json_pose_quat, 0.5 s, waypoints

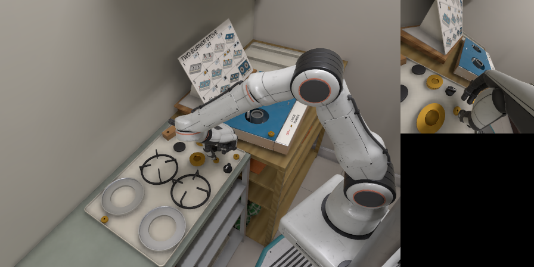R 541 154 61, 0 -2 -100, 16 -99 2, 25, tips 21 43 176, 34 90 178, 9 90 178, -14 57 94, -31 55 85. Base. Camera -77 595 942, 60 -36 -71, -58 -81 -8
{"arm": {"position": [0.541, 0.154, 0.061], "rotation": [0.009, 0.997, 0.082, -0.003], "gripper": 0.025, "thumb": [0.021, 0.043, 0.176], "index": [0.034, 0.090, 0.178], "middle": [0.009, 0.090, 0.178], "ring": [-0.014, 0.057, 0.094], "little": [-0.031, 0.055, 0.085]}, "base": [0.000, 0.000, 0.000]}

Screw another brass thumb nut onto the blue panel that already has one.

{"arm": {"position": [0.546, 0.165, 0.050], "rotation": [0.000, 0.996, 0.084, -0.001], "thumb": [0.022, 0.042, 0.177], "little": [-0.030, 0.056, 0.084]}}
